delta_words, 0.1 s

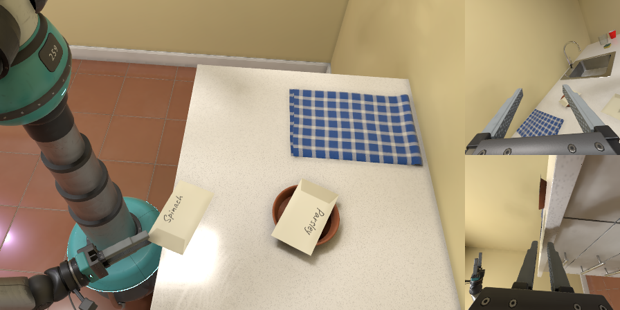R -182 826 339, 86 0 51, 0 100 0, 19. L -42 435 735, 65 7 -76, -72 39 -57, 80. Camera 829, 1 83 56, 100 -1 0

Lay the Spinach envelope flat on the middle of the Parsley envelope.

R right 4 away 2 tipaway 0 close 1 L right 0
